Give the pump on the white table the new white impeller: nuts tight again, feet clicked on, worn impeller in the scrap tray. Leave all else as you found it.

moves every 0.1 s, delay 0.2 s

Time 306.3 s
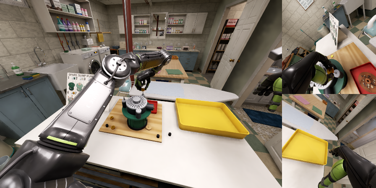C533 R618552325500600500550500587096t515488623i521606624m504606625r487607622l472604602e621528233 L505576386500600500600500497017t514469624i523438625m506436625r490457556l478458551e477527329

L498504499
hold
hold
hold
L498503498
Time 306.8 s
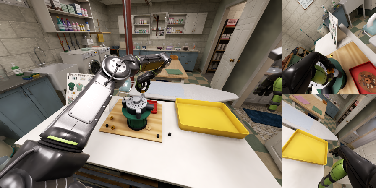C533 R618552325500600500550500587096t515488623i521606624m504606625r487607622l472604602e620528232 L505579386500600500600500497017t514469624i523439625m506436625r490457556l478458551e476528330

L498506498
L498509499
L498511499t501484495m500510496
L498508498t500486496i500504499m500509496
L498504498500502500500
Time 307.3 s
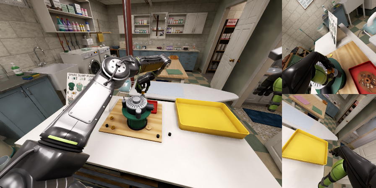C533 R618552325500600500550500587096t515488623i521606624m504606625r487607622l472604602e620528232 L505582386500600500600500497017t514469624i523439625m506436625r490457556l478458551e476529330

L498501498500508500500
L498501498500516500500t500483494i499505498m500510496e489489499
L498502499499531500500t500481494i498506498
L497502499499545500500t500480493m499511496
L497503498499551500500i499506498e451490502
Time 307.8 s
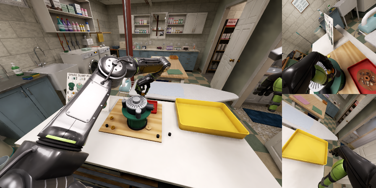C533 R618553325500600500550500587096t515488623i521606624m504606625r487607622l472604602e620528232 L505584386500600500599500485016t515469624i524439625m506436625r490457556l478458551e472527331

L497503498498553500500e446504505
L497503499498553500500
L497504499499553500500
L497504499500553500500
L497504499499553500500
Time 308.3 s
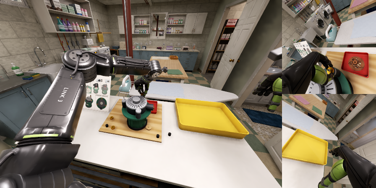C533 R618553325500600500550500587096t515488623i521606624m504606625r487607622l472604602e620528233 L505584386500600499556499417016t515469624i524439625m506437625r490457556l478458551e446523331

L498505499499550500500e462517495
L498505500499548499500e471517496
L498504500500545499500e479519498
L498504500500542499500e487520501
L499504501500541500500e496525506
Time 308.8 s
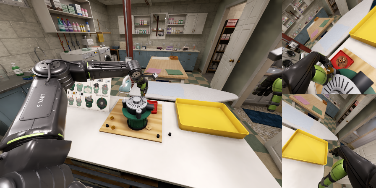C533 R618553326500600500550500587096t515488623i521606624m504606625r487607622l472604602e621528233 L505584386499600500463499407016t515469624i524439625m505437625r490457556l478458551e425531329

L500504501500542500500t498480493e504532510
L500504501500543500500e513537513
L500503501499547500500e525532514
L500503502499550500500t498481494i499505499m500508497
L501503501499542499500t499492498i500502500m500504499
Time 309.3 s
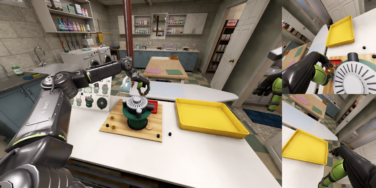C533 R618552326500600500550500587096t515488623i521606624m504606625r487607622l472604602e621528234 L505583386500600500405500469016t515469624i524440624m505437624r490457556l478458551e424545333

L501503500500528499500t500501500i500500499m500499500
L501503500500510500500t499502500i500498500m500497500
L501502500500493501500t499504500i500495500m500495500
L500500499501475500500t499504500i500492501m500494501r500501502l500501501
L499499498501460500500t499504500m500495501r500500504l501502505e464496490
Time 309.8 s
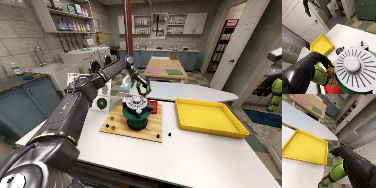C533 R618553326500600500550500587096t515488623i521606624m504606625r487607622l472604602e621528233 L505585386500600499404500529020t516473624i524438624m505436624r490457556l478458551e439550337

L498499497501454500500m501497501r500501504l500501504
L499498497501455499500t499501500r500503504l501501503
L501498497500456499500i500499500r500502504l500500502
L501500497500457500500t505503501r500501505
L500500499500456500500r500499503l500500502e503486499
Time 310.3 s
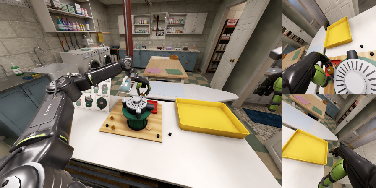C533 R618552325500600500550500587096t515488623i521606624m504606625r487607622l472604602e621528232 L504584386500600500408500461030t511475624i524430625m506430625r490459561l478460555e423547332

L500500499500454500500t503501500m500499500r500500502
L500500499501451500500t503501500r500500501l501500502
L500500500501449501500
L500499500501448501500e541486510
L500499500501447501500l500500501
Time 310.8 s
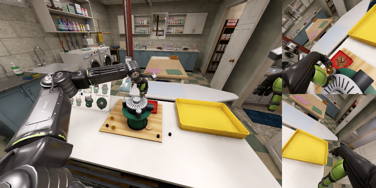C533 R618552326500600500550500587096t515488623i521606624m504606625r487607622l472604602e621528233 L505584385500600499460499408033t515478624i524430625m506429625r490460565l478460557e425541332

L500498500501447501500
L500498499500447501500t499499500l500501501e553496505
L499498498500447501500e556489500
L499498498500447501500e558485494
L499496499501448501500t499498500i500502500m500503500e558493492
